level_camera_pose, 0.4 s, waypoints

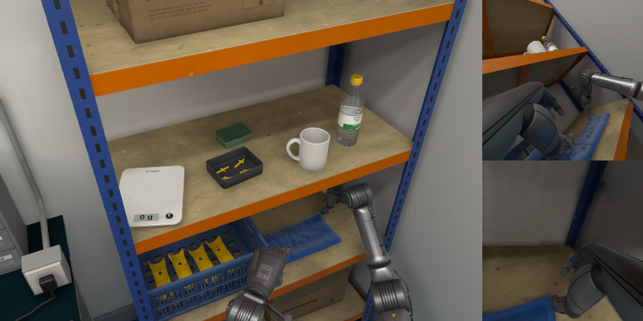R 292 1092 1124, -32 93 17, 18 -12 98, 29, tips 18 23 148, 18 88 150, 8 52 88, -12 48 78, -25 47 71. L 104 969 756, 28 70 66, -28 71 -64, 25, tips 18 -26 148, 18 -86 149, 7 -52 89, -12 -48 79, -25 -46 70. Camera 1682, -1 62 79, 100 2 0
R573773531468593517518488598029t500500500i500500500m500500500r500500500l500500500 L526742439528570566472571436025t500500500i500500500m500500500r500500500l500500500

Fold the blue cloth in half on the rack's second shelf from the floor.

R572780535460589523537493593029t500501500r500500499l501500500 Li499500500
